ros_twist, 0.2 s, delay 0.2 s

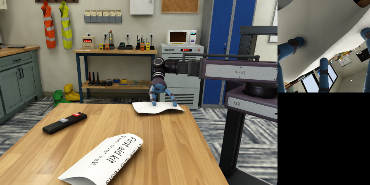R 464 -308 902, 59 52 -61, 21 64 74, 84, tips 0 -49 146, 70 40 146, -18 11 146. Camera 1148 289 1260, -65 -69 -31, -73 68 1

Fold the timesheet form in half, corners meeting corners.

twist: {linear: {x: -0.018, y: -0.015, z: 0.000}, angular: {x: 0.01, y: 0.02, z: -0.02}}
gripper: {position: 0.084}
thumb: {thumb_x: 0.000, thumb_y: 0.000, thumb_z: 0.000}
index: {index_x: 0.000, index_y: 0.000, index_z: 0.000}
middle: {middle_x: 0.000, middle_y: 0.000, middle_z: 0.000}
